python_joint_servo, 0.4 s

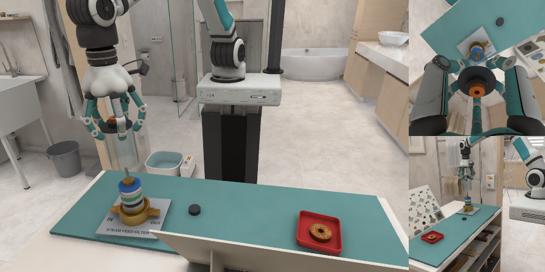R joints 17 30 81 0 69 -23, 635 -178 298, 0 0 -100, 99 10 0, 67, tips 0 -41 147, 39 -12 146, 24 34 146, -25 34 146, -40 -13 146. Torso joints 753. Base. Camera 1131 152 553, -86 -21 -46, -22 98 -4
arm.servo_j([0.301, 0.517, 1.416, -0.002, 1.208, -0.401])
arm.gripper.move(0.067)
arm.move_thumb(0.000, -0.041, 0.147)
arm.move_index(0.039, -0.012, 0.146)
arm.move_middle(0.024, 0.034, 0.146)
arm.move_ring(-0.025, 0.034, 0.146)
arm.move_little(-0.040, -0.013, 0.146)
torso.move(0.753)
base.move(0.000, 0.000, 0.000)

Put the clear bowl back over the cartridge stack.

arm.servo_j([0.303, 0.534, 1.446, 0.000, 1.159, -0.400])
arm.gripper.move(0.052)
arm.move_thumb(0.000, -0.022, 0.140)
arm.move_index(0.017, -0.006, 0.138)
arm.move_middle(0.010, 0.014, 0.138)
arm.move_ring(-0.010, 0.014, 0.138)
arm.move_little(-0.017, -0.006, 0.138)
